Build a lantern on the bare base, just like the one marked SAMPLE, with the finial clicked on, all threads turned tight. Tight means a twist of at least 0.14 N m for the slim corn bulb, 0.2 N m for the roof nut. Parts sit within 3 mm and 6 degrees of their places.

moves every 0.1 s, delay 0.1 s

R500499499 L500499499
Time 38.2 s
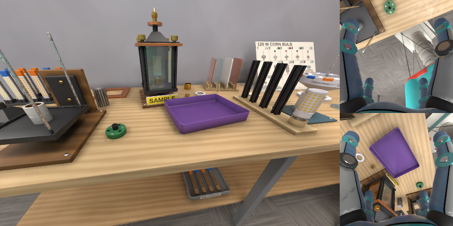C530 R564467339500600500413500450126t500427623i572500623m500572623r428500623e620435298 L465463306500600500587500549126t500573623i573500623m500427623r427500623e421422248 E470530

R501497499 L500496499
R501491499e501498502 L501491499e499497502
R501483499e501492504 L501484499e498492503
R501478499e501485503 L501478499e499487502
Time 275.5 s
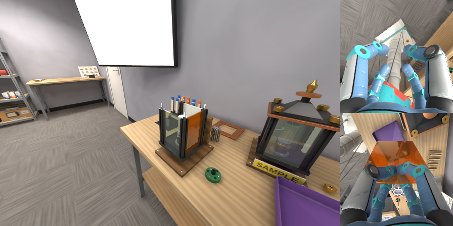C524 R599470308500600500595500469001t500493622i509500622m500507622r492500622e640443255 L408495253500600499457501590035t500524623i524500623m500475623r476500623e358460203 E484524

Rt499527477i461501460m499461457r538501459
Rt499527477i461501460m498461457r538501459
Rt499527477i461501459m498461456r538501458 B494500504
Rt499527477i461501459m498461456r538501458 B483500512
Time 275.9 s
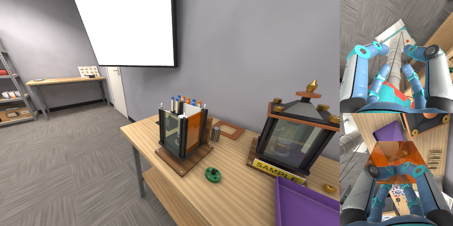C524 R599470308500600499595500469001t500493622i509500622m500507622r492500622e640443254 L408495253500600499457501590035t500524623i524500623m500475623r476500623e358460202 E484524

Rt499527477i461501459m498461456r538501458 B471499523
Rt499527477i461501459m498461456r538501458 L501497493 B458499533
R500497495t499527477i461501459m498461456r538501458 B449500540
R500498498t499527477i461501459m498461456r538501458 B444500546
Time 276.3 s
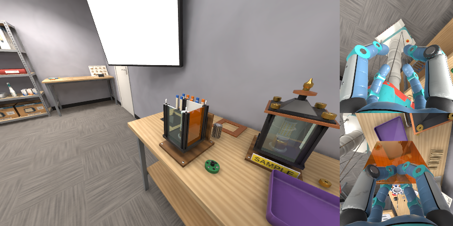C524 R599470308500600499595500469001t500493622i509500622m500507622r492500622e639443256 L408495252500600499457501590035t500524623i524500623m500475623r476500623e357459208 E484524

Rt499527477i461502460m498461456r538501458 L500500500 B440500552
Rt499527477i461502459m498461456r538501457 B442500554
Rt499527477i461502459m498461456r538501457 B446501554
Rt499527477i461502459m498461456r538501457 B456502549
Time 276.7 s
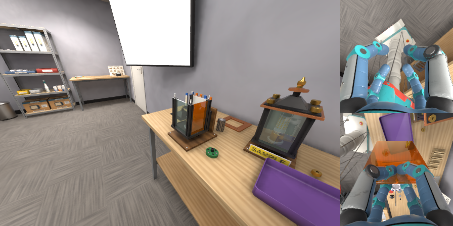C524 R599470308500600500595500469001t500493622i509500622m500507622r492500622e639444256 L408495252500600500457500590035t500524623i524500623m500475623r476500623e358460203 E484524

Rt499526477i461502459m498461456r538502458 B465501545
Rt499526477i461502459m498461456r538502458 B479501536
Rt499526478i461502460m498461456r538502458 B491501523
R500499502t499526478i461502460m498461456r538502458 L500499503
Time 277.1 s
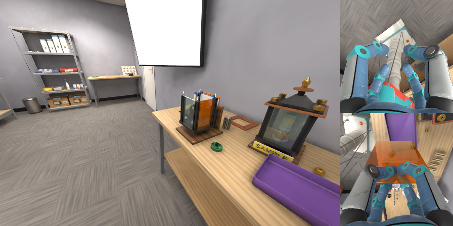C524 R599470308500600500595500469001t500493622i509500622m500507622r492500622e640443255 L408495252500600500457500590035t500524623i524500623m500475623r476500623e358460203 E484524

Rt499526478i461502460m498461456r538502458
Rt499526478i461502460m498461456r538502457
Rt499526478i461502460m498461456r538502457
R501498497t499526478i461502460m498461456r539502457
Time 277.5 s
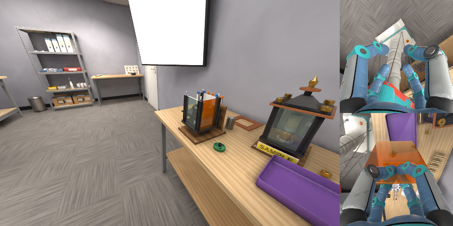C524 R599470308500600500595500469001t500493622i509500622m500507622r492500622e640443255 L408495253500600499457500590035t500524623i524500623m500475623r476500623e358460203 E484524

Rt499526478i461502460m498461456r539502457
Rt499526478i461502460m498461456r539502457
Rt499526478i461502460m498461456r538502457
Rt499526478i461502460m498461456r538502457
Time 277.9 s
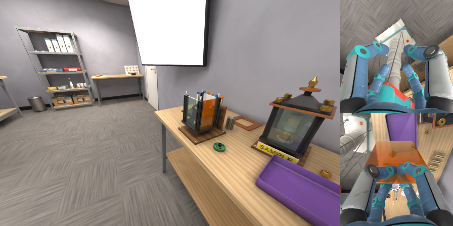C524 R599470308500600499595500469001t500493622i509500622m500507622r492500622e640443254 L408495253500600499457501590035t500524623i524500623m500475623r476500623e358460203 E484524

Rt499526478i461502460m498461456r538502457 B501500500
Rt499526478i461502460m498461456r538502457 B507500503
Rt499526478i461502460m498461456r538502457 B516500507
Rt499526478i461502460m498461455r538502457 B526500508
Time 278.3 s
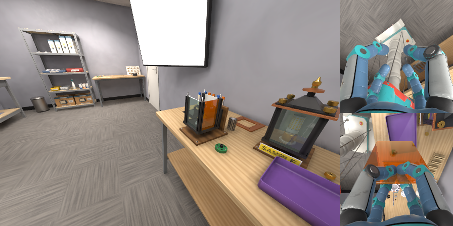C524 R599470308500600500595500469001t500493622i509500622m500507622r492500622e639443255 L408495253500600500457500590035t500524623i524500623m500475623r476500623e358460204 E484524

Rt499526478i461502460m498461455r538502457 B536499509
Rt499526478i461502460m498461455r538502457 B545499512
Rt499526478i461502460m498461455r538502457 B551499518
Rt499526478i461502460m498461455r538502457 B558500523
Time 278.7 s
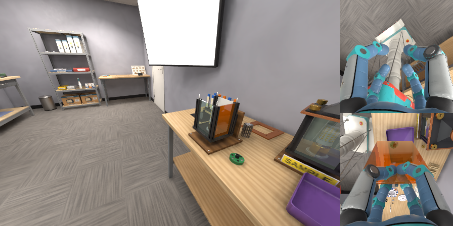C524 R599470308500600500595500469001t500493622i509500622m500507622r492500622e641443251 L408495253500600499457500590035t500524623i524500623m500475623r476500623e359460201 E484524

Rt499526479i461502460m498461456r539502457 B562500526
Rt499526479i461502460m498461455r538502457 B566501528
R499499502t499526479i461502460m498461455r538502457 B566501529
Rt499526479i461502460m498461455r539502457 B564502527
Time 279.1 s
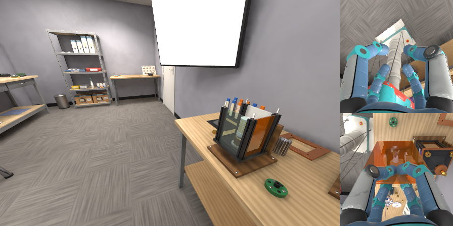C524 R599470309500600499595500469002t500493622i509500622m500507622r493500622e641443249 L408495253500600499457501590035t500524623i524500623m500475623r476500623e359460201 E484524

Rt499526478i461502460m498461455r539502456 B563502524
Rt499526479i461502460m498461455r539502456 B559503518
R500498498t499526479i461502460m498461455r539502457 B553503516
R501498498t499526479i461502460m498461455r539502457 B545504511
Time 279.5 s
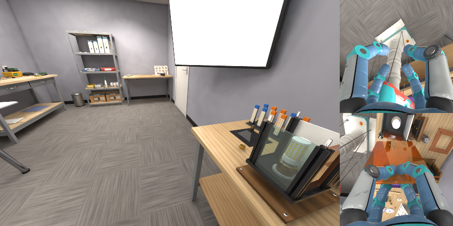C524 R599470308500600499595500469002t500493622i509500622m500507622r493500622e641443250 L408495253500600499457501590035t500524623i524500623m500475623r476500623e359460201 E484524

Rt499526479i461502460m498461455r539502457 B538504504
Rt499526479i461502460m498461455r539502456 B528505495
Rt499526479i461502460m498461455r539502457 B519505490
Rt499526479i462502460m498461455r538502457
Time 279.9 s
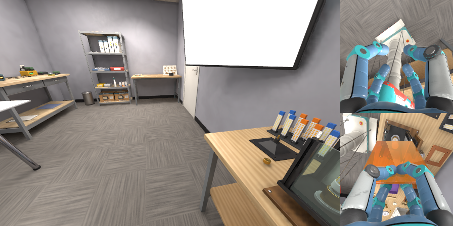C524 R600470308500600499595500469002t500493622i509500622m500507622r493500622e640443254 L408495252500600499457501590035t500524623i524500623m500475623r476500623e359459201 E484524

Rt499526479i462502460m498461455r538502457
Rt499525479i462502460m498461455r538502457
Rt499525479i462502460m498461455r539502456
Rt499525479i462502460m498461455r539502456
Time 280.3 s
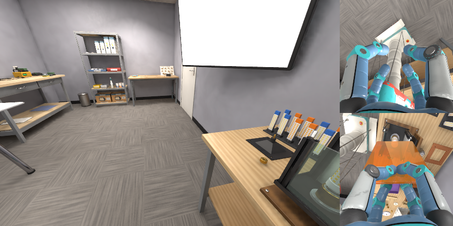C524 R600470308500600500595500469002t500493622i509500622m500507622r493500622e640443254 L408495253500600499457501590035t500524623i524500623m500475623r476500623e358460203 E484524

Rt499525479i462502460m498461455r539502456
R500498498t499525479i462502460m498461455r539502456
Rt499525480i462502461m498461455r539502457
Rt499525480i462502461m498461455r539502457
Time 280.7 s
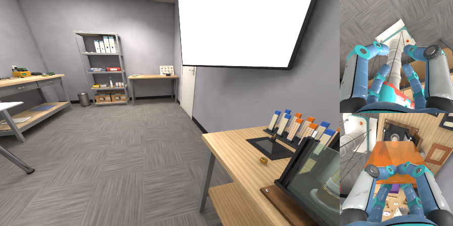C524 R599470308500600500595500469002t500493622i509500622m500507622r493500622e640443255 L408495253500600499457501590035t500524623i524500623m500475623r476500623e358460203 E484524

Rt499525480i462502461m498461455r539502457
Rt498525480i462502461m498461455r539502457 B500500500
R500502499t498525480i462502461m498461455r539502457e500503499 L500503499e500505501
R500509499t498525480i462502461m498461455r539502457e499509498 L500510499e500513501
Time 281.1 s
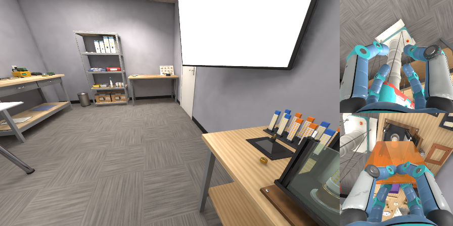C524 R599470308500600500595500469002t500493622i509500622m500507622r493500622e640443254 L408495253500600499457501590035t500524623i524500623m500475623r476500623e358460203 E484524

R500517499t498525480i462502461m498461455r539502456e499515498 L500518500e500521502
R500523500t498525480i462502461m498461455r539502456e499515495 L500523500e499524501
R500523500t498525480i462502461m497461455r539502457e498512493 L500523499e499523500
R500519499t498525480i462502461m497461455r538502457e498513495 L500520499e500520500
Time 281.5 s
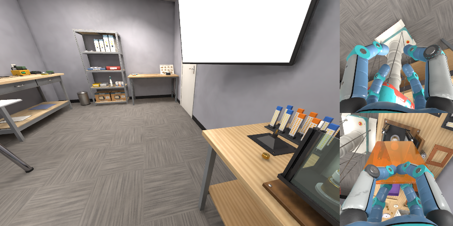C524 R599472308500600499595500469002t500493622i509500622m500507622r493500622e639440252 L408497253500600499457501590035t500524623i524500623m500475623r476500623e358460203 E484524

R500517499t498525480i462502461m497461455r539502457e498514497 L500518499e500520501
R500516500t498525480i462502461m497461455r539502457e498513497 L500516500e500519501
R500514500t498525480i462502461m497461455r539502457e497512497 L500515500e500518501
R500515499t498525480i462502461m497461455r539502457e496512496 L500516499e500519501
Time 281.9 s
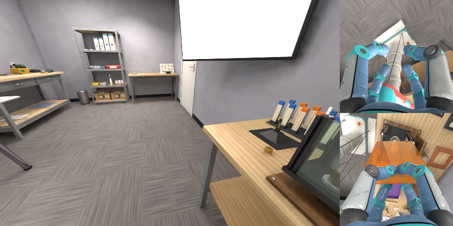C524 R599471308500600499595500469002t500493622i509500622m500507622r493500622e638437250 L408497253500600499457501590035t500524623i524500623m500475623r476500623e358460204 E484524

R500512498t498525480i462502461m497461455r539502457e496513496 L500513499e500519501
R500505499t498525480i462503461m497461455r539502457e496505496 L500506499e500512501
Rt498525480i462503461m497461455r539502457e497498497
Rt498525480i462503461m497461455r539502457
